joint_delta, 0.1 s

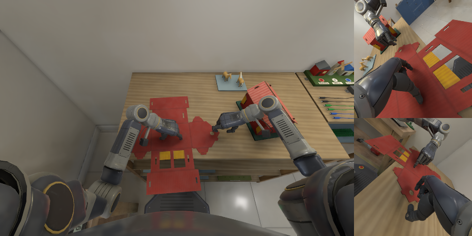R joints 71 46 -84 81 91 -83 -86, 410 -219 882, -1 14 -99, -2 99 14, 28, tips 16 17 107, 16 76 107, 6 43 74, -10 40 66, -21 39 60. L joints 22 12 -38 92 45 -88 -69, 383 27 865, 1 -4 -100, 0 100 -4, 59, tips 12 6 121, 15 -92 126, 6 -43 74, -9 -40 65, -21 -39 60. Torso joints 662. Base. Head 0 58. Camera 101 -1 1509, 53 0 -85, 0 -100 0

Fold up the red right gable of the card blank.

R501500500501500500500500t500500500m500500499r500500499l500500500 L499499498498490502501501t500504499i500507501m500500500r500500500l500500499 B500500500 E500500
